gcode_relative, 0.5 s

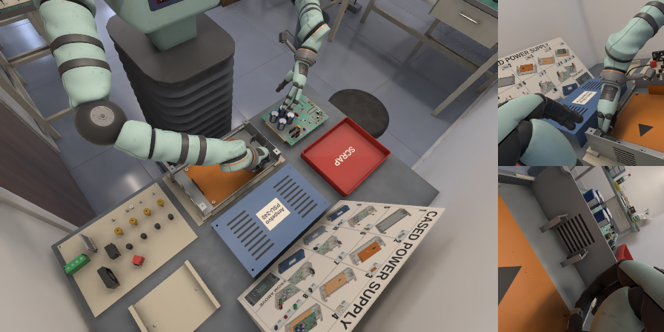R 472 -24 14, 21 9 -97, -9 99 7, 1, tips 14 28 91, 15 47 92, 6 36 57. L 381 124 153, -12 -49 -86, -83 53 -19, 80, tips 13 7 104, 18 -84 106, 3 -86 105. Base. Camera 699 -352 731, -31 37 -88, 65 75 8

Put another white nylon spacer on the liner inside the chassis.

T1 G91 G1 X0.0 Y-0.6 Z-6.9 A0.2 B-1.1 C0.0 S0.4
T2 G91 G1 X0.0 Y0.0 Z0.0 A0.0 B0.0 C0.0 S79.6
